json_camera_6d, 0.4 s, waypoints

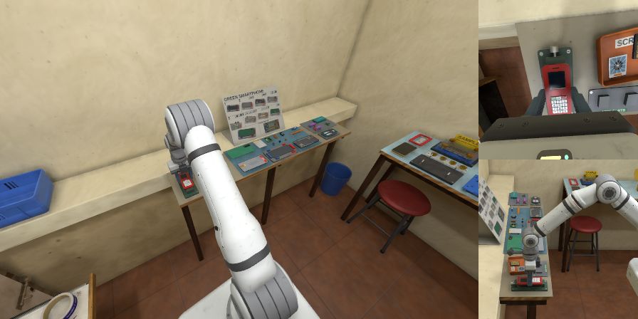R -265 94 916, 0 76 65, 86 -33 38, 49. Camera 712, 0 -76 -65
{"arm": {"position": [-0.265, 0.094, 0.916], "rotation": [-0.504, -0.559, 0.658, 0.864, -0.329, 0.382], "gripper": 0.049}}

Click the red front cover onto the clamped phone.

{"arm": {"position": [-0.265, 0.098, 0.920], "rotation": [-0.505, -0.556, 0.660, 0.863, -0.329, 0.382], "gripper": 0.040}}
